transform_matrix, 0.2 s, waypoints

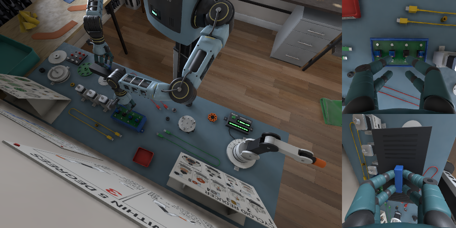R 376 -238 982, 24 16 -96, -92 -29 -28, 9, tips 19 -13 129, 19 12 130, -19 12 130, -19 -13 130. L 466 28 917, 16 6 -98, 31 -95 0, 27, tips 19 21 131, 19 -22 131, -19 -22 131, -19 22 131. Base. Camera 560 469 1684, -29 -28 -92, -69 72 0
right matrix: 0.320 -0.917 0.239 0.376 -0.945 -0.289 0.155 -0.238 -0.073 -0.276 -0.958 0.982; gripper: 0.009; thumb: 0.019 -0.013 0.129; index: 0.019 0.012 0.130; middle: -0.019 0.012 0.130; ring: -0.019 -0.013 0.130
left matrix: 0.935 0.313 0.165 0.466 0.308 -0.950 0.056 0.028 0.174 -0.002 -0.985 0.917; gripper: 0.027; thumb: 0.019 0.021 0.131; index: 0.019 -0.022 0.131; middle: -0.019 -0.022 0.131; ring: -0.019 0.022 0.131
base: 0.000 0.000 0.000

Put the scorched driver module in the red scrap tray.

right matrix: 0.320 -0.917 0.240 0.376 -0.945 -0.289 0.156 -0.238 -0.074 -0.276 -0.958 0.982; gripper: 0.000; thumb: 0.019 0.018 0.109; index: 0.019 -0.031 0.092; middle: -0.019 -0.033 0.091; ring: -0.019 0.033 0.090
left matrix: 0.936 0.313 0.164 0.467 0.308 -0.950 0.056 0.026 0.174 -0.002 -0.985 0.915
